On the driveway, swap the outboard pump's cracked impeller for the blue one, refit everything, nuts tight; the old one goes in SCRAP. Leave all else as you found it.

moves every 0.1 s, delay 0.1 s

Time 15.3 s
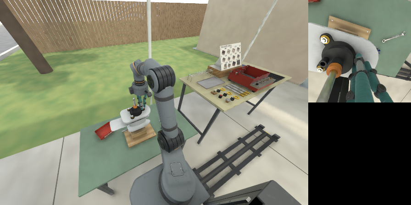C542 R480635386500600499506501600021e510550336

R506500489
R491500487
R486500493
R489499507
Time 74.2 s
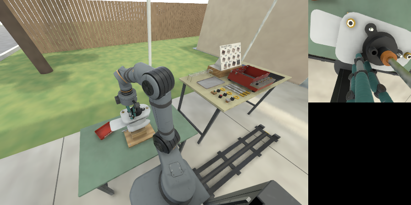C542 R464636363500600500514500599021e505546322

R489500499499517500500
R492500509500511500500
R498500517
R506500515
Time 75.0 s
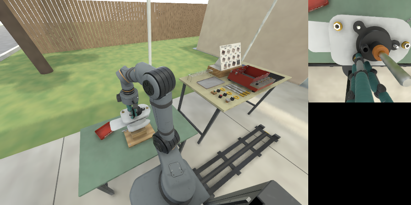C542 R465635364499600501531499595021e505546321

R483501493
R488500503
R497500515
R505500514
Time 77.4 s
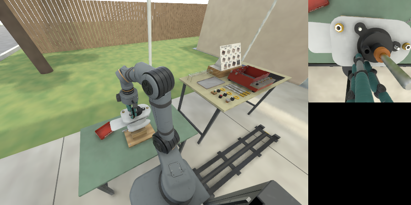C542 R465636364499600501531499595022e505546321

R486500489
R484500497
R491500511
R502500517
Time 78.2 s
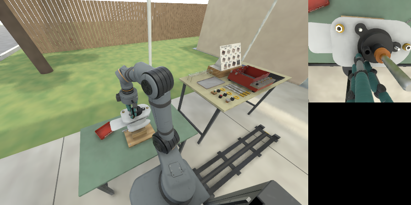C542 R466635365499600500531500595022e505546322

R487500489
R484500496
R488500508
R492500512
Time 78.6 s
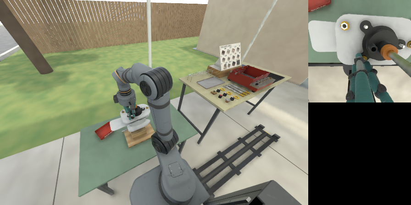C542 R462636364501600499531500595022e501547324

hold
R493501501
hold
hold
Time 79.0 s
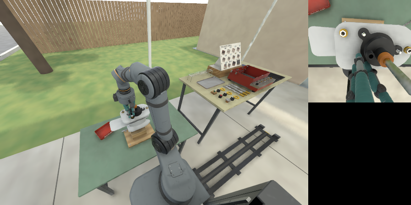C542 R461635366501600501531499595021e500547325

R503500500
R511500503
R515500498
R515500491
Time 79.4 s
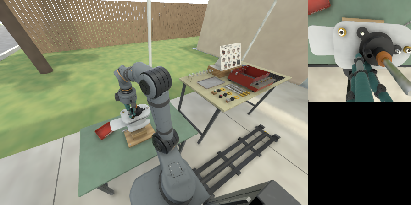C542 R464635366499600500530500595021e504547324

R506500488
R491500488
R485500492
R486500503
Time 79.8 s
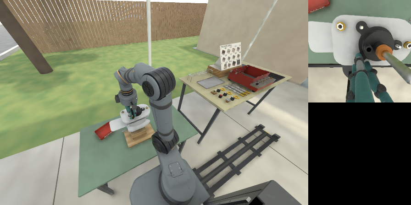C542 R463635362500600500531500595021e503546322

R497500515
R505500518
R510501505
R516500493
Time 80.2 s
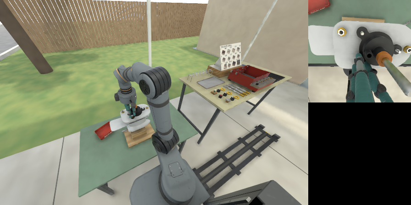C542 R465636366499600500531501595021e504547324

R510500487
R494500487
R484500492
R483500500
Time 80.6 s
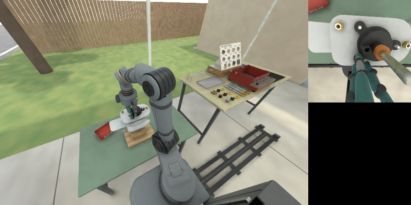C542 R463636362500600500531500595021e503546321

R496499513
R503499517
R510499505
R516498494
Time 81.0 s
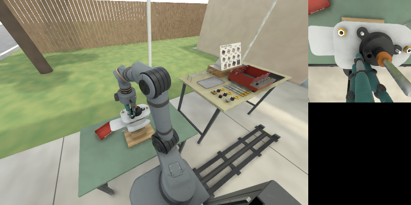C542 R464635366500600499531501595021e503547324

R511498489
R495499486
R484500490
R485499500
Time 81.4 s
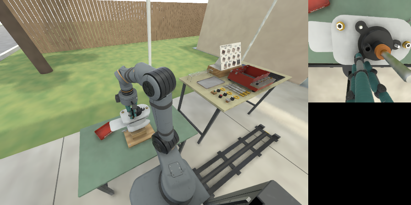C542 R463635363500600500531500595022e504546322

R496498513
R502499517
R503499506
R505500494
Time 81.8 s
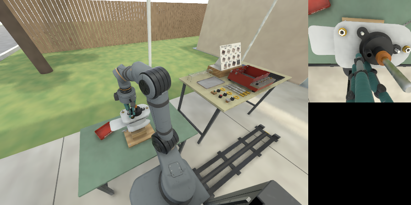C542 R463634366500600500531500595021e502547325

R505500493
hold
R499500499
hold
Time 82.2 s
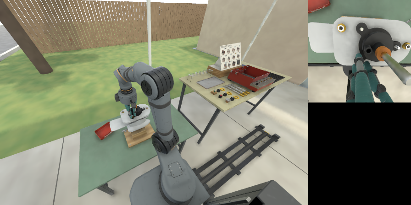C542 R464634364500600500531500595021e503546323

hold
hold
R500500500500503500507
R500500500500506500500
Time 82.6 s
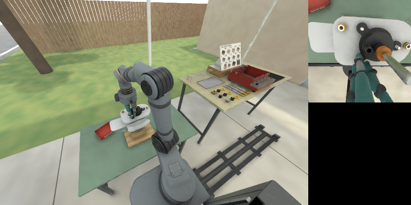C542 R464634364500600500534500594023e503546323

R500500500500507500500
R500500500500506500500
R500500501500504500500
hold
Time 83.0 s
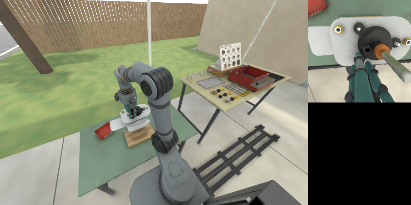C542 R463634364500600500540500592028e503546323

R500503500
R500506500
R500507500
R500507500
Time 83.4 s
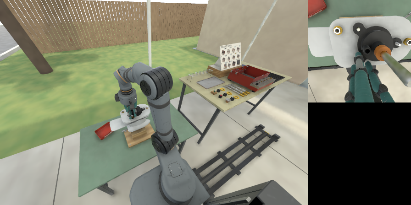C542 R463637364500600500540500591028e503546323

hold
hold
R500501500500500500482
hold
hold
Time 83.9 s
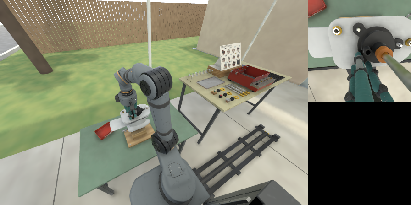C542 R463637365500600500541500591025e502546323

hold
hold
hold
hold
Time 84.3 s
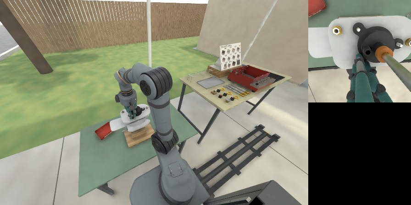C542 R463637364500600500540500591018e502547323

hold
hold
hold
R500499500500497500500
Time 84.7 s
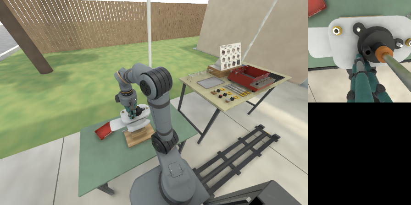C542 R463637364500600500541500591018e502547323

R500497500500494500500
R500495500500493500500
R500496500500492500500
R500498500500486500500
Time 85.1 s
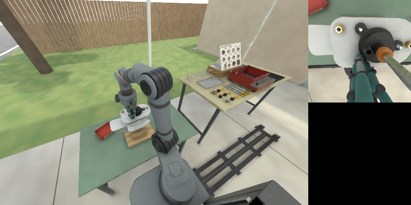C542 R464636364500600500531500595018e503546323

R500499500500480500500
R500500500500486500500
R500500500
hold
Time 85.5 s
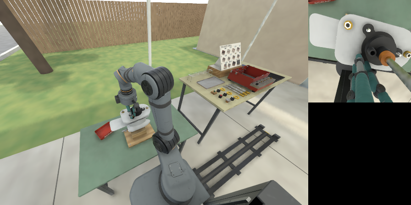C542 R463636364500600500512500599018e503547323

hold
R500496500500502500500
R499493500500505500500
R495491498500510500500
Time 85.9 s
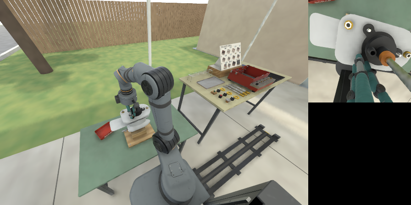C542 R463634364500600500514500599018e504546323

R490490495500515500500
R483494491500517499500
R479500490500518499500
R481507491500518500500
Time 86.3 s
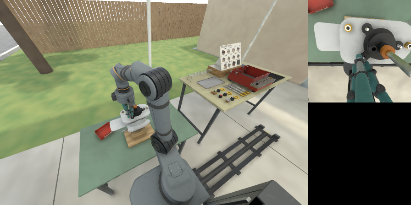C542 R458631362500600500536500593018e499547322

R486511494500518501500
R493513497500515501500
R497514499500511501500
R499512500500506501500
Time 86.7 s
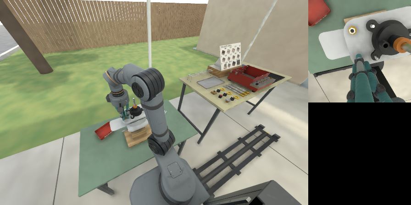C542 R453637359500600500559500581018e495547322

R500507500500502500510
R501503500
R500501500500500500500
hold
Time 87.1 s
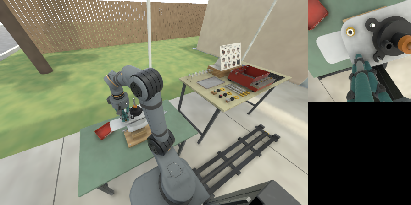C542 R453639360500600500561500579027e495547322

hold
hold
R501497500500503500500
R501492500500506500500
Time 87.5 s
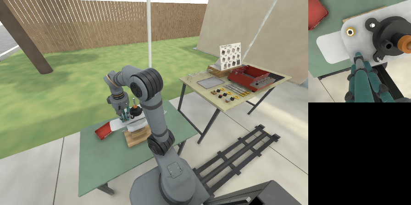C542 R453639359501600500561500579027e495547322

R500483501500510501500
R500477502500514500500
R501479509500516500500
R502483516500516500522
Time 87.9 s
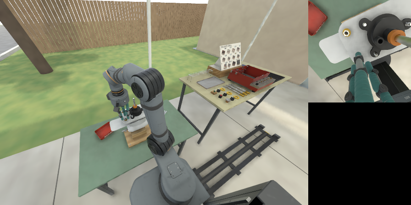C542 R453631360500600500574500567028e495547321

R505488521500516500500
R508491523500516500500
R512494522500511500500
R517496521500506500500
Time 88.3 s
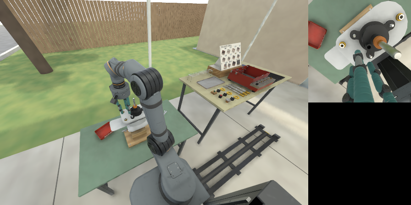C542 R456626370500600500588500547050e495548326

R523499519
R525501515
R521501511
R514501506
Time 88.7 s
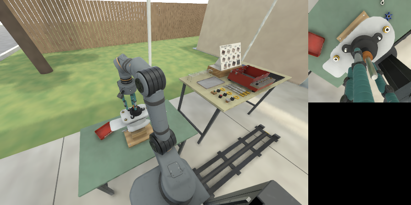C542 R465626377500600500589500545050e500548329

R507501503
hold
hold
R499500500500500500460
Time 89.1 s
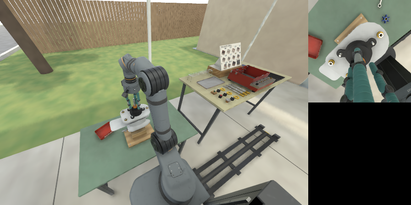C542 R468626378500600500589500545050e501548329

R499500500500500500460
R500500500500500500460
R500500500500500500460
R500500500500500500462
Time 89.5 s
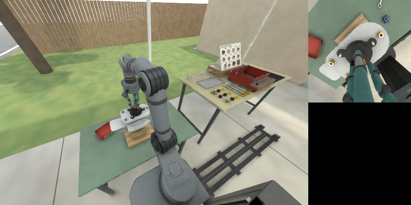C542 R468626378500600500589500545028e501548329

hold
hold
hold
hold
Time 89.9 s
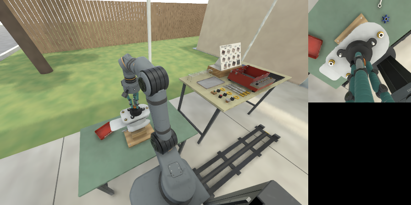C542 R468626378500600500589500545027e501548329

hold
hold
hold
R500494500
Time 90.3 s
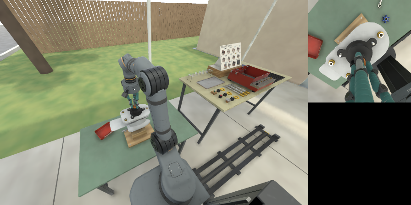C542 R468626378500600500589500545027e501548329

R500486500
R501475500
R501467500
R500464500
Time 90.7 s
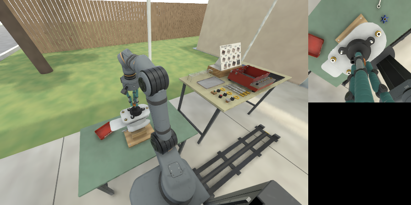C542 R468615378499600500589500545027e501548329

R500461499
R501461499500500499500
R499464498
R486476492
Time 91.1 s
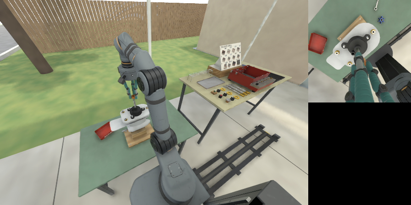C542 R468600378500600501589500545026e498549332

R472495487
R463513483
R463525482
R475537487
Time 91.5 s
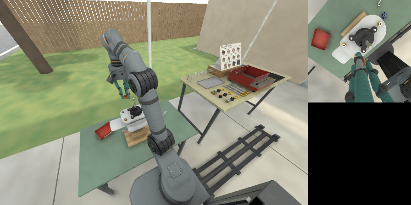C542 R454603371501600500589499545026e490550330

R486547493
R494551498
R498551500
R500546500
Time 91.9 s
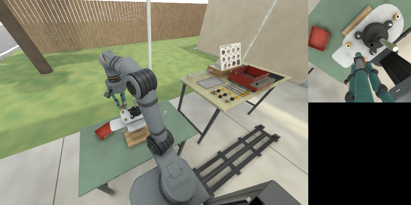C542 R450625369501600500589499545026e490549327

R501537500
R501525500
R500516499
R500511500
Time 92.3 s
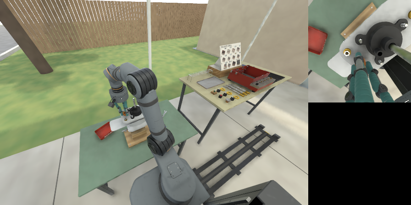C542 R450637369501600500589499545026e490550328

R500508500
R500504500
hold
hold
R500501500500500500511
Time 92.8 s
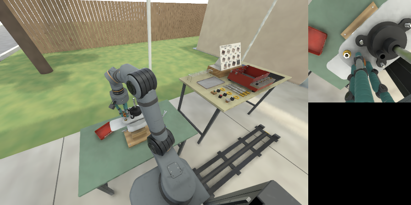C542 R450639369500600500589500545026e490550329

hold
hold
hold
hold
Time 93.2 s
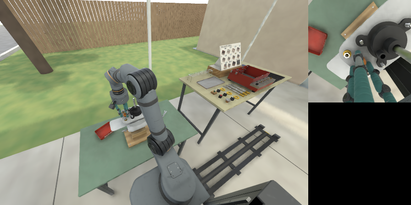C542 R450639369500600500589500545037e490550329

hold
R501495500
R501487500500499500500
R500480500500493500500
R500476500500486500500
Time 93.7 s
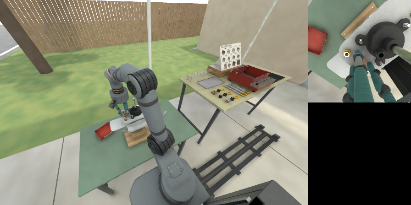C542 R450634369500600500587500549038e491549328

R502477499500482500500
R506481497500481500514
R511487495500481500500
R515492493500482499500
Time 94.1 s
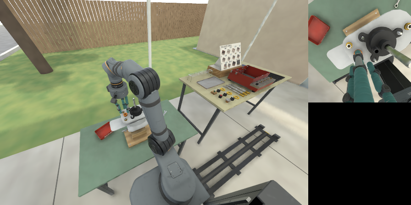C542 R452626368500600500573500569041e495548326

R519497494500482499500
R520499496499481500500
R520500502499482500500
R518500509500482499500
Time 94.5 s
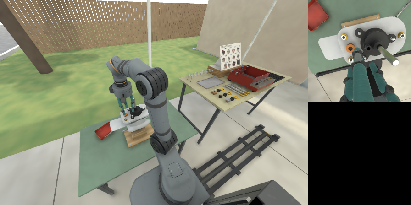C542 R460624366500600500550500586052e502547324

R513500515500482499500
R510501519500482500500
R510502521500482500500
R508503520500481499492
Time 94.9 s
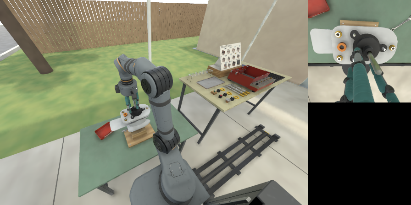C542 R466625373500600500525500597052e504548328

R505508513500482499500
R502514506500484500500
R500515502501490500500
R500513500
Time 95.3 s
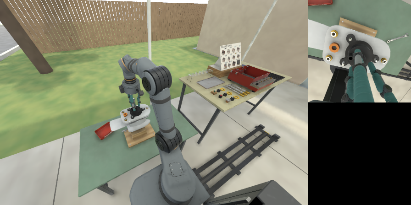C542 R468629378500600500499500600044e503549332

R500507500
hold
hold
R500500500500500501460
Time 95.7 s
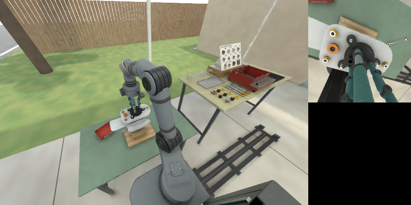C542 R468632378500600500498500600044e503549332

R500500500500500500460
R500500500500500500460
R499500499500500500462
hold
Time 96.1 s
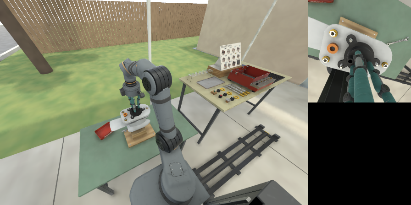C542 R468632378500600500498500600030e504549332

R500500500
hold
hold
hold
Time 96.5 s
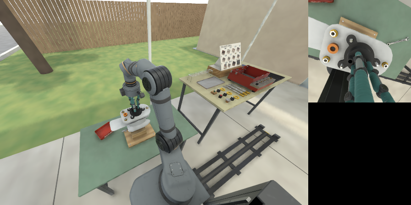C542 R468632378500600500498500600029e504549332

hold
R500499500
R500498500
R500497500
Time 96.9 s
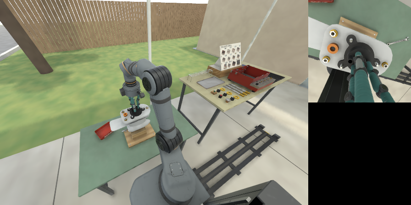C542 R468631378500600500498500600028e504549332

R500496500
R500496500
R500497500
R500497500
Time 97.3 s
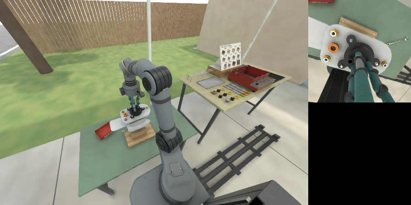C542 R468630378500600500498500600028e504549332

R500496500
R500496500
R500497500
R500497500
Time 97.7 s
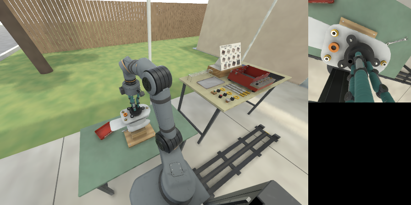C542 R468628378500600500498500600028e504549331

R500496500
R500496500
R500497500
R500497500
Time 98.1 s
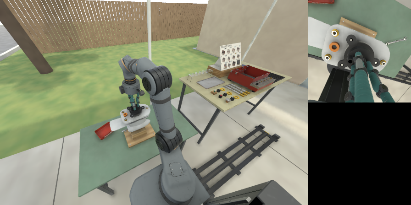C542 R468627378500600500498500600028e504549331

R500497500
R500497500
R501496500
R501492499
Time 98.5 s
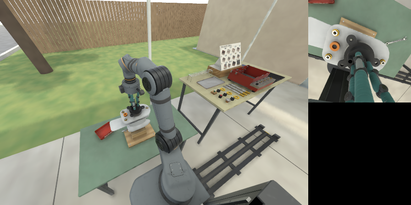C542 R468626378500600500498500600028e504549331

R500487499
R499477500
R500470500
R500473499
